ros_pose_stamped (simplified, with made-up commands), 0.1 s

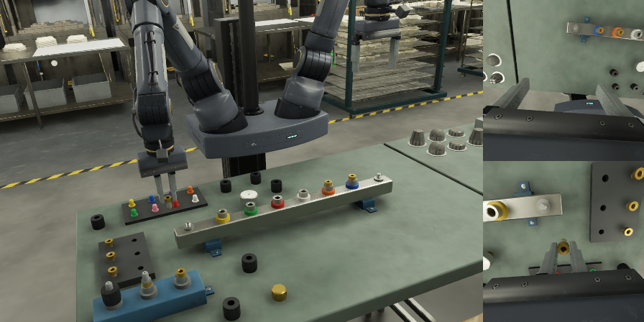R 433 -412 950, 0 0 -100, -1 -100 0, 19. L 395 207 1185, 0 0 -100, 0 -100 0, 110. Base. Camera 1341 -522 1437, -86 29 -41, 35 93 -7
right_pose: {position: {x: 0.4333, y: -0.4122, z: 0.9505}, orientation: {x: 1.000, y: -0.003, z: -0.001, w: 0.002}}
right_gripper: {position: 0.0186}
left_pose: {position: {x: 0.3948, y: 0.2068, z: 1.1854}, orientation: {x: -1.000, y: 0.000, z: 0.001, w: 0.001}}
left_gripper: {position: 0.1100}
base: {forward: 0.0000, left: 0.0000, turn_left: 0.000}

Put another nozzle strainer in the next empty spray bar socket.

right_pose: {position: {x: 0.4433, y: -0.3567, z: 0.9618}, orientation: {x: 1.000, y: -0.003, z: -0.001, w: 0.000}}
right_gripper: {position: 0.0107}
left_pose: {position: {x: 0.3948, y: 0.2068, z: 1.1854}, orientation: {x: -1.000, y: 0.000, z: 0.001, w: 0.000}}
